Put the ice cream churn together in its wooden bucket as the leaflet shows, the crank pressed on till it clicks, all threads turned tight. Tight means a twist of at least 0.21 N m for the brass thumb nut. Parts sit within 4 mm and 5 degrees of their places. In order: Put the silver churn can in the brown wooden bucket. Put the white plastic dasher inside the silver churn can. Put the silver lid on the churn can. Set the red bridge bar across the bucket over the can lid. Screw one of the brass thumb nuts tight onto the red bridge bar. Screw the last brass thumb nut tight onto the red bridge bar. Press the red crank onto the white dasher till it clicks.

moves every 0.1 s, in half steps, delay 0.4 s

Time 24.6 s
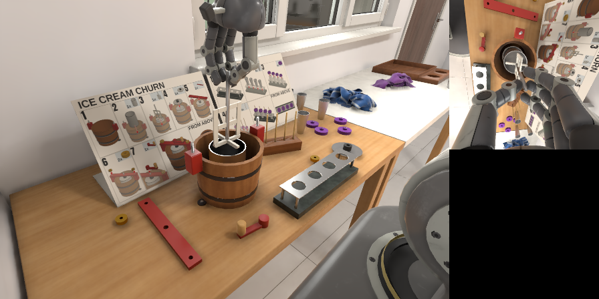C532 R500545401485598514429480567005t500485676i530506676m500514679r470503676e542443304

R499544502496500499500
R499554502
R500568500
R500576500
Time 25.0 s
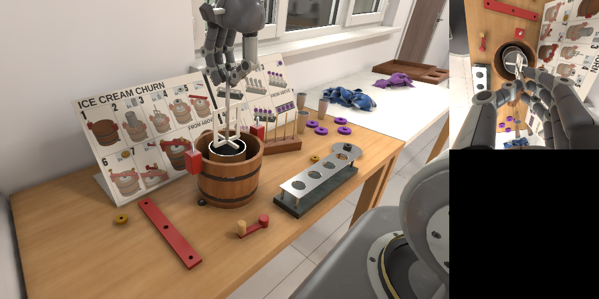C532 R500546401486598514429480568005t500485676i530506676m500514679r470503676e542443305

R501578498
R501572498
R500560500
R500550500
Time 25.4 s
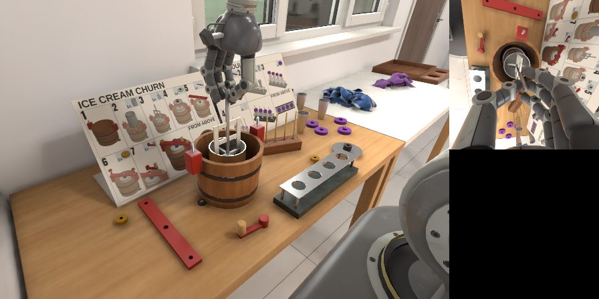C532 R500558402486598512429482568005t500485676i530506676m500514679r470503676e538445311

R500540500
R502528499
R502514499
hold
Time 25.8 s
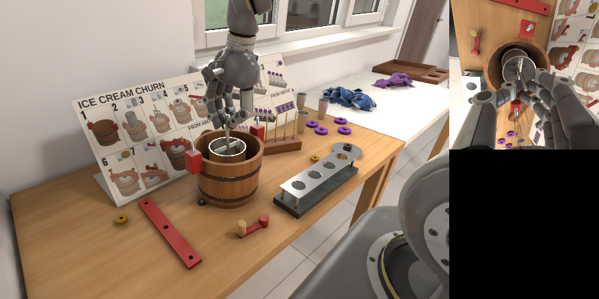C532 R500575401486598512429482568005t500485676i530506676m500514679r470503676e534448318

hold
Rt500503499m500495498
Rt500499500m500499500
Rt500498500i500502500m500501500r500502500
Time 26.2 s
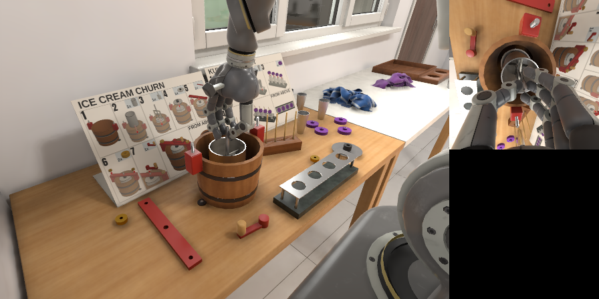C532 R500581402486598512429482568005t500485676i530506676m500514679r470503676e533449321

Rt500497500i500503500m500502500r500503500
Rt500496500i500505500m500504500r500505500
R498500499t500492500i500510501m500508499r500513501
Rt500490500i500514501m500509499r500518501
Rt500493500i500512501m500506499r500515501
Ri500508501m500503500
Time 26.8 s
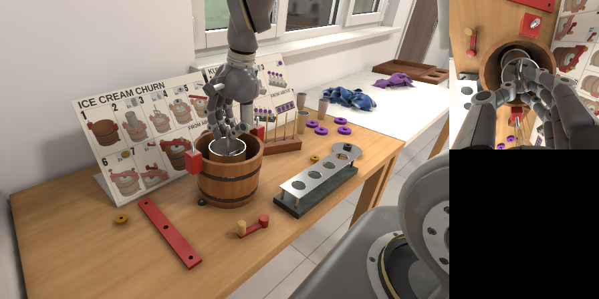C532 R500581401486598512429482568009t500484676i530508676m500516679r470504676e533449321

Rt500498500r500504501
hold
R500498500i500501500
R502486501t500492500i500509500m500508500r500509500
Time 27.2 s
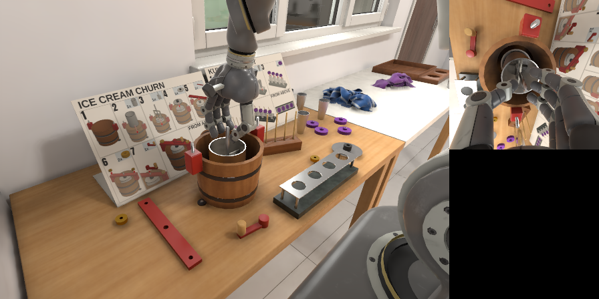C532 R500581401486598512429482568025t500475676i530520677m500524678r470520677e532450321

R506464502t500491500i500510500m500509500r500510500
R513448506501502498500r500508500
R526446512499506498500
R540456520498508499500
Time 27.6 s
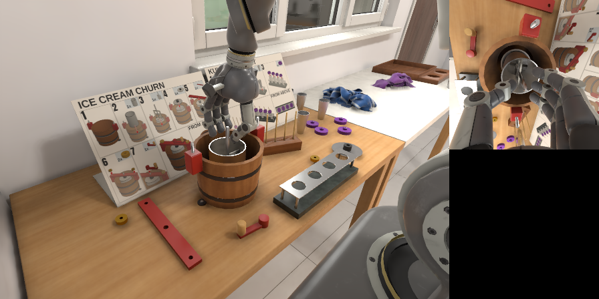C532 R500581401486598512429482568028t500473676i530524678m500525678r470524678e532449321

R556472529498510499500
R573486536499512498500
R586500542499514498500
R597514546496518499500
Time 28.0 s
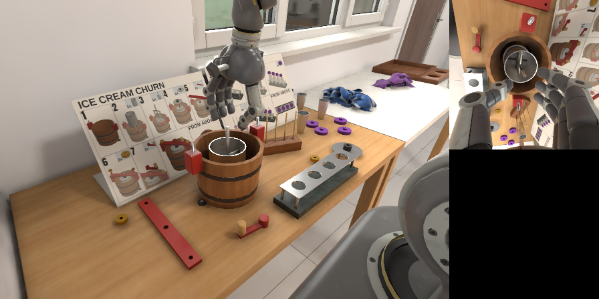C532 R504570403487598512431482570045t500465676i530533678m500533678r470533678e536447316

R604526550497520497500e498520548
R604534550497522497500
R602538549497522497500
R604542550499524498500
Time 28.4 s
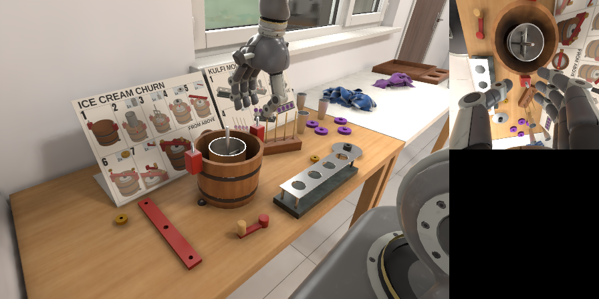C532 R521568412489599512438484577046t500465676i530534678m500533678r470533678e538448319

R604544550499524498500
R598546548497524497500
R598548548497524497500
R600548549499524498500
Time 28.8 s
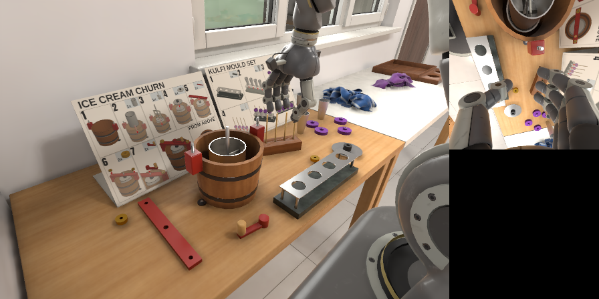C532 R544576423493599510451488586046t500465676i530534678m500533678r470533678e539453331

R602546549499522498500
R600546549499522498500
R600548549498520499500
R598550548498518499500
